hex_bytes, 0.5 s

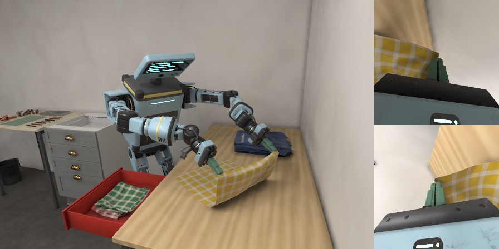R 102 444 815, 49 52 -70, -30 85 42, 1. L 379 444 1008, 50 52 -70, 30 -86 -42, 2. Base. Camera 1448, -1 29 96, 100 5 0

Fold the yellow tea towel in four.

7FE8AB6697227FE7FFFFF8027676828D67FF802FFF800800800
